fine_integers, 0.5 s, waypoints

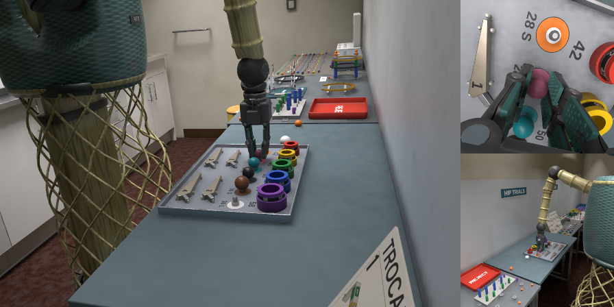R 624 -136 43, 0 0 -100, 100 7 0, 23. Base. Camera 919 -1125 431, -34 87 -35, 94 33 -9
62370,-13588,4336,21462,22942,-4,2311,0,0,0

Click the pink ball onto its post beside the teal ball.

62302,-13589,2503,21453,22933,15,8,3,0,-1
